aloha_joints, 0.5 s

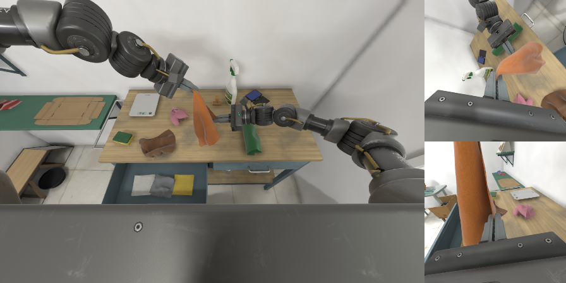R joints 57 37 -81 95 -18 18 47, 535 -16 1075, 11 96 -26, 99 -7 13, 2. L joints 111 37 -107 120 -37 -4 30, 532 63 1242, 33 -62 -71, -43 57 -70, 2. Torso joints 893. Base. Head 0 59. Camera 118 0 1573, 52 0 -86, 0 -100 0
[1.944, 0.638, -1.867, 2.094, -0.637, -0.076, 0.519, 0.02, 1.000, 0.638, -1.412, 1.664, -0.321, 0.311, 0.824, 0.02, 0.893, 0.000, 0.000, 0.000, -0.001, 1.028]

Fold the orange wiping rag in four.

[1.945, 0.602, -1.898, 2.218, -0.743, -0.357, 0.860, 0.00, 1.133, 0.736, -1.455, 1.913, -0.483, -0.096, 0.842, 0.00, 0.893, 0.000, 0.000, 0.000, -0.001, 1.028]
